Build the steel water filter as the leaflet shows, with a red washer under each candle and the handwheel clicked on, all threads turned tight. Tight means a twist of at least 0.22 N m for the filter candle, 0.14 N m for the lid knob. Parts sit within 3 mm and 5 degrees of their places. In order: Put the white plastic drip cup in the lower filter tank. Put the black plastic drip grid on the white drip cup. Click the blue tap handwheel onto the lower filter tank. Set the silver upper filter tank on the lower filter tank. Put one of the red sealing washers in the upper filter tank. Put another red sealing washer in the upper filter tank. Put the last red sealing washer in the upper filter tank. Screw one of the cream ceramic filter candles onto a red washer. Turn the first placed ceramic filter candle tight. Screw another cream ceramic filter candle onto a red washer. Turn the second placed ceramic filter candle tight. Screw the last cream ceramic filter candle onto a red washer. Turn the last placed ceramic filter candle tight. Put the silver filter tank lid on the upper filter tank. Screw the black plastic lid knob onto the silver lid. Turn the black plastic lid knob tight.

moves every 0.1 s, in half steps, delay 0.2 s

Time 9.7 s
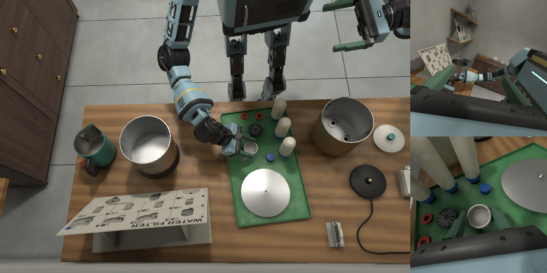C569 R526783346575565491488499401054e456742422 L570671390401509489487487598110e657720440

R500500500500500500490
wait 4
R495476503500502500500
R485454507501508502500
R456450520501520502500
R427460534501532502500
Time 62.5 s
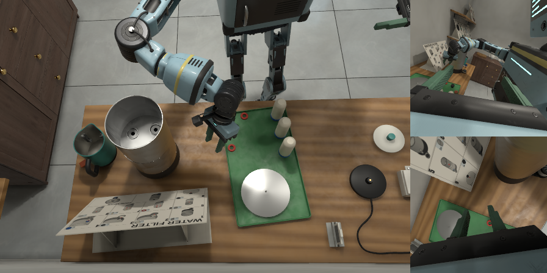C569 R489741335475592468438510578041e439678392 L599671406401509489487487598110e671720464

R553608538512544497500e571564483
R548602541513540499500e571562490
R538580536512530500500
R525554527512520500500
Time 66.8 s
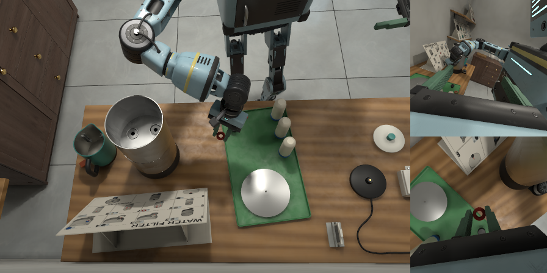C569 R494745344476592470408488538029e442679391 L599671406401509489488487598110e671720464

R446408488517416525500
R445410486519418524500e462454534
R445410486519418524500
R446410488516418523500
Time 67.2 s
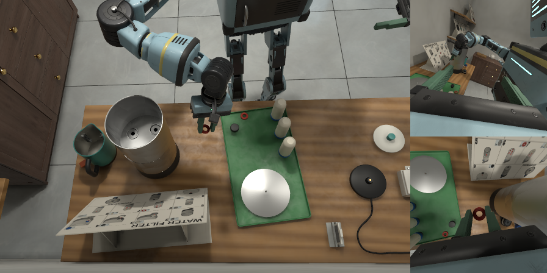C569 R483724342480593468408472474029e430668399 L599671406401509489488487598110e671720464

R444412489516416523500
R440416489516416523500
R435428493518416522500
R430442496519416519500
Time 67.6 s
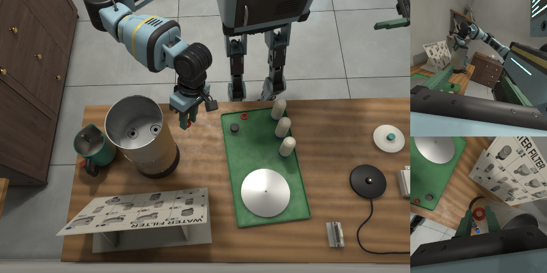C569 R473707340484594469440466428029e423661406 L599671406401509489488487598110e671720464

R421462501520418518500
R414480505521420515500e475498532
R412500509522420510500
R411516511525422506500
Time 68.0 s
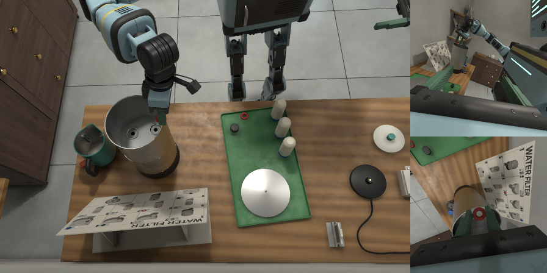C569 R455694339490596475506475403029e418659412 L599671406401509489488487598110e671720464

R425540515527432498500
R449562517528450488500
R476578514528470481500
R498584513526486477500
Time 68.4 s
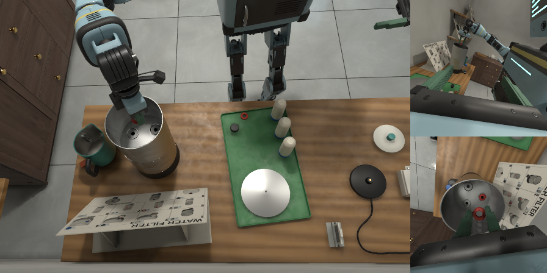C569 R438700342500599490555491417029e413662418 L599671406401509489487487598110e671720464

R510586513526494477500
R513586513526498477500
R512574512523500479500
R510558508518500484500e515514479
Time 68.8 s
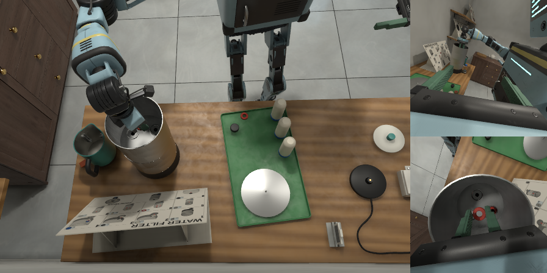C569 R438718345516598510562498422029e414667415 L599671406401509489487487598110e671720464

R505534504510500489500
R503514501504500495500
hold
hold
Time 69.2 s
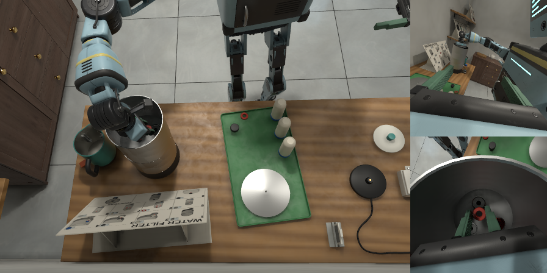C569 R439729346527594521562500422029e417671411 L599671406401509489487487598110e671720464

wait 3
R512508509
R524518516
R522522517
R515520514
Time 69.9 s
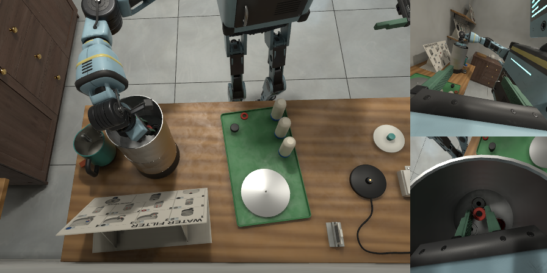C569 R440729347527594521562500422029e417671411 L599671406401509489488487598110e671720464

R509518507
R503516501
R500510500
R500504500
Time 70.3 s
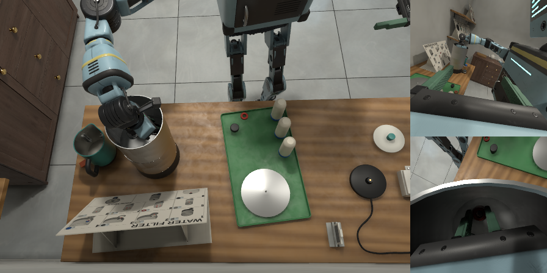C569 R444734350527594521562500422029e415673413 L599671406401509489488487598110e671720464

hold
hold
R500500500500500500510
R500500500500500500509
hold
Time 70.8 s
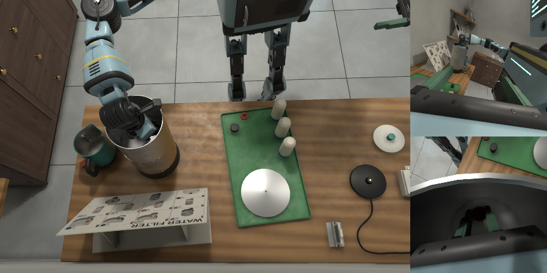C569 R444735350527594521562500422029e415673413 L599671406401509489488487598110e671720464

hold
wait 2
R490474492
R481444484497500502500
R475414478487500510500
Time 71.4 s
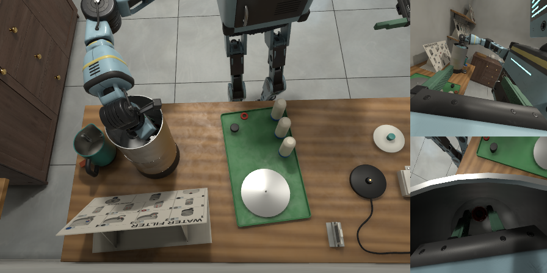C569 R444735350527594521562500422038e415673413 L599671406401509489488487598110e671720464

R472398477479500520500
R476392479472500526500
R482396483467500531500e488464523
R499406487468498529500e492466521
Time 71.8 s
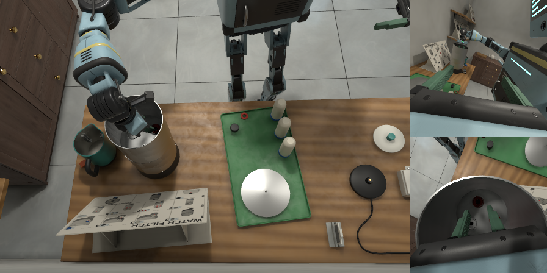C569 R439719346520597513562498422038e415668414 L599671406401509489488487598110e671720464

R519422493471494525500
R558450503478486518500
R593478511487478513500
R616500519492472510500
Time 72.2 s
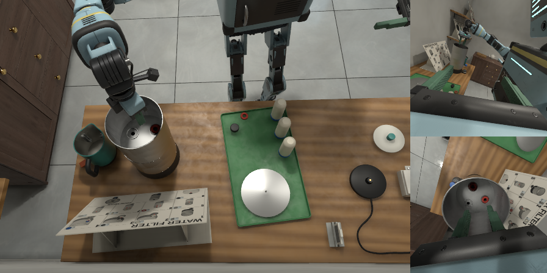C569 R439698343500599490565493424038e413661418 L599671406401509489488487598110e671720464

R622518524497470507500e523488472
R614544530505468504500e529490466
R605564530510464505503
R590584532516462507500
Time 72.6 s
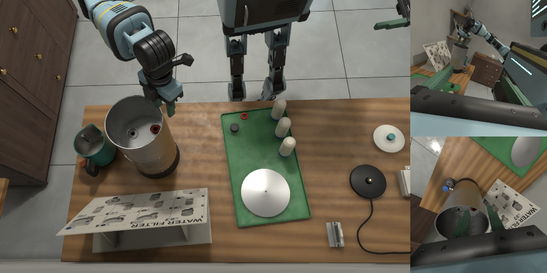C569 R461697347494598482578493438038e416659414 L599671406401509489488487598110e671720464

R579598534520462506500
R572604534522462505500
R570604535524462504500
R570604535523462503500e555532453
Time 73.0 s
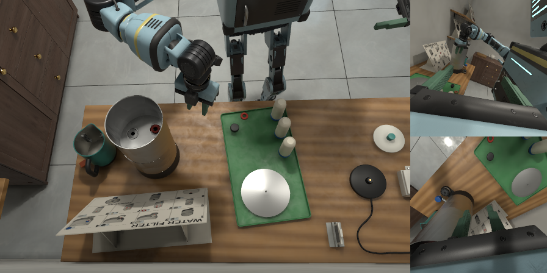C569 R482714353493599491592503462040e425661404 L599671406401509489488487598110e671720464

R569604533523464503500e561534454
R566604535523466500500e563544457
R566606540524470497500e562554463
R563604542522476494500e559558469
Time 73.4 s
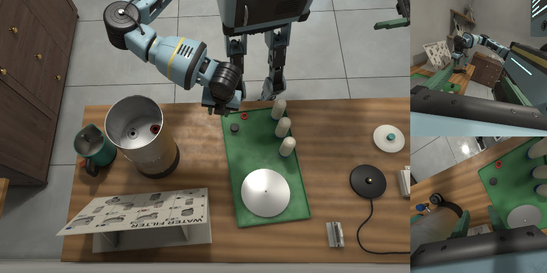C569 R495734360490599503599510487041e437668394 L599671406401509489487487598110e671720464

R559602544524482493500
R556600546523488491500
R551596546520492490500
R537576538516496492500
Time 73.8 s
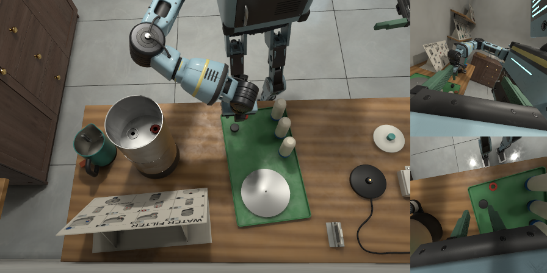C569 R510759369490597521599508510041e450681387 L599671406401509489488487598110e671720464

R525552527513498494500
R513526513
R505510504
hold
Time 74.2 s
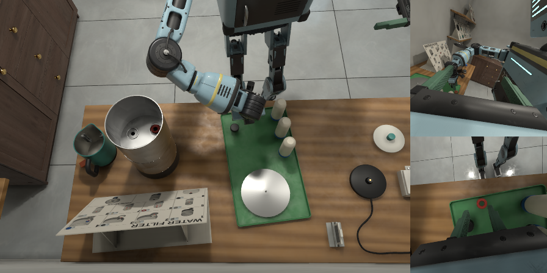C569 R519776377494594533599501515041e458693386 L599671406401509489487487598110e671720464

hold
hold
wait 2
R500514504502502499500
R502530508
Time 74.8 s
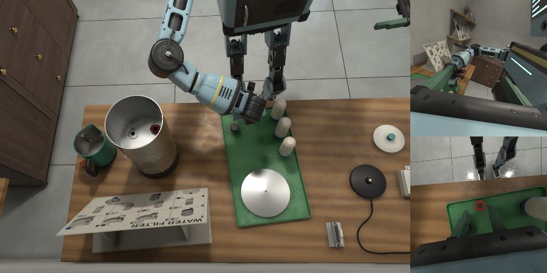C569 R519778378494594534599501515041e459694386 L599671406401509489487487598110e671720464

R502532511499502498500
R501524509
R500520507
R499518505
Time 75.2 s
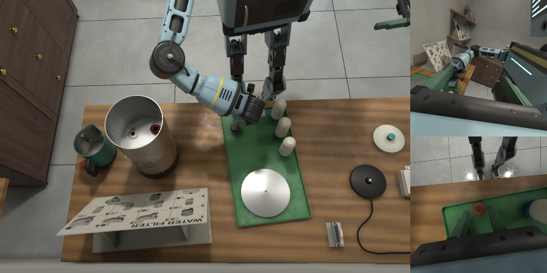C569 R520783380496594534599500514041e459697387 L599671406401509489488487598110e671720464

R499512503
hold
hold
R500500500500500500496
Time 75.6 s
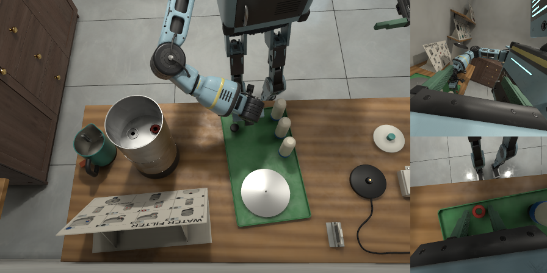C569 R519786380496594534599500514041e459698388 L599671406401509489488487598110e671720464

hold
R500500500500500500496
hold
R500500500500500500496
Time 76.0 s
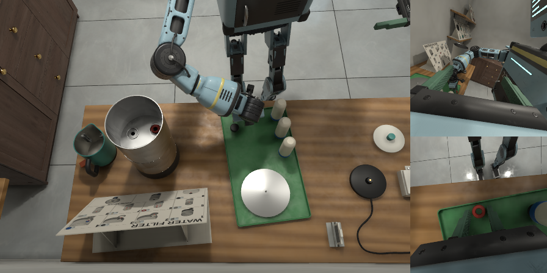C569 R519786380496594534599500514033e459699388 L599671406401509489488487598110e671720464

hold
R500500500500500500496
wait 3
R499472498499504503500
R501442495498514504500e487462494
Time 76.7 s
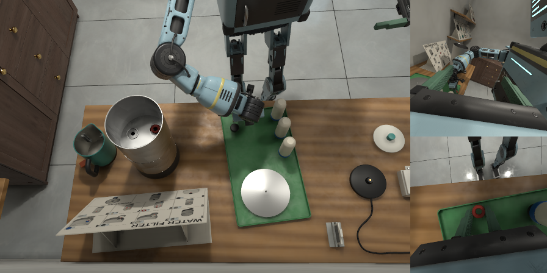C569 R519786380496594534599500514029e459699388 L599671406401509489488487598110e671720464

R509416483490542511500e483442491
R516402476483572518500
R519392470479590520500
R522388466478596518500
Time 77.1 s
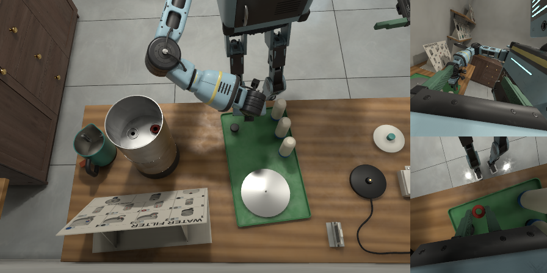C569 R521772378497596529599505491029e457691386 L599671406401509489488487598110e671720464

R521388464479600515500
R519390465481600511500
R513394467483600506500e493432504
R503398466483600503500
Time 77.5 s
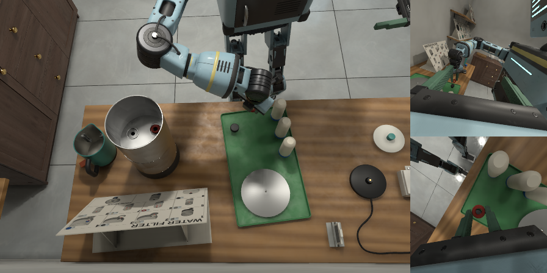C569 R525748371501599513568509427029e454677386 L599671406401509489488487598110e671720464

R489406462484600500500
R479414461486600499500
R466420460488600496500
R454426458489600493500e463458524
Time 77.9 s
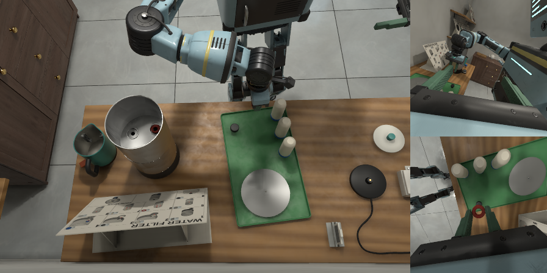C569 R525726363504600498500498400029e451664387 L599671406401509489488487598110e671720464

R437434458490600492500e458464530
R426440458492600491500e452474533
R414446454491600489500e447482536
R402458454493600488500e446492537
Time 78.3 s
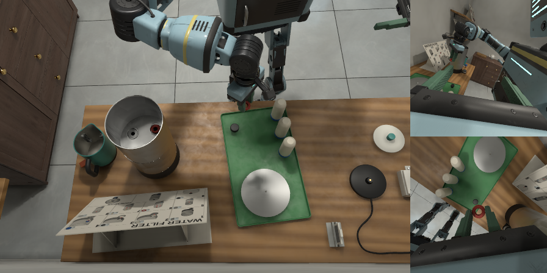C569 R514711354505599487432494427029e443655393 L599671406401509489488487598110e671720464

R392462453493598485500e445498540
R386462454493596485500e449498543
R384468455493596485500
R386468459492596484500
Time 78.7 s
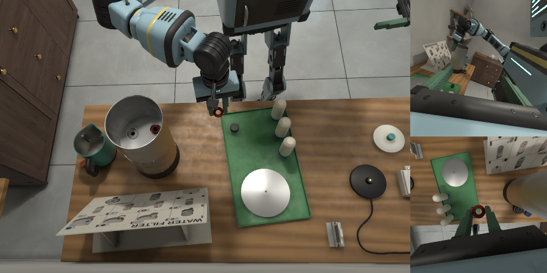C569 R495702346503598480401500484029e431653401 L599671406401509489487487598110e671720464

R385476469497596483500
R384480479499596482500
R388486493501598483500
R391492505502598485500e471504534
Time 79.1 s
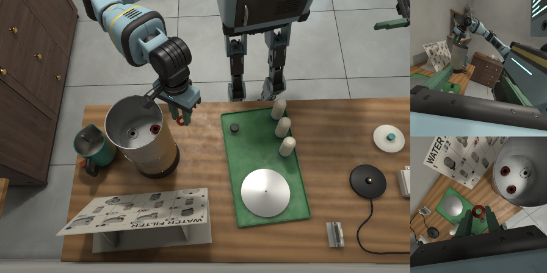C569 R470696338499597476416512552029e422655409 L599671406401509489487487598110e671720465

R393502516506598487500
R397514522508594490500
R413540522510576501500
R434562519513556511500
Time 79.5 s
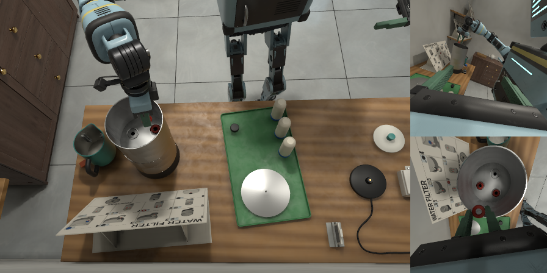C569 R443695339495598482483517597029e416656416 L599671406401509489487487598110e671720465

R457578514515534517500
R476586510514516520500
R486590508515506521500e513514478
R491586508515502521500e518508473
